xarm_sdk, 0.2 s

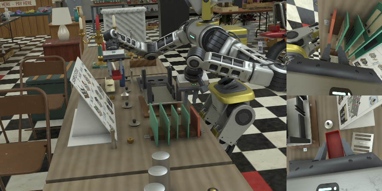R 478 -143 146, -5 51 -86, 99 10 0, 45. L 209 338 137, 1 -42 -91, 100 0 1, 24. Base. Camera 506 1596 596, -9 -94 -32, -99 11 -6
right.set_servo_cartesian([478.4, -143.4, 145.5, 179.7, -30.8, 96.2])
right.set_gripper_position(348)
left.set_servo_cartesian([209.0, 338.4, 137.3, 179.6, 25.1, 90.0])
left.set_gripper_position(182)
base.move(0.0, 0.0, 0.0)

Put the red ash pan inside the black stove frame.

right.set_servo_cartesian([444.7, -90.4, 154.8, 180.0, -28.8, 113.0])
right.set_gripper_position(271)
left.set_servo_cartesian([209.0, 338.5, 137.4, 179.6, 25.2, 90.0])
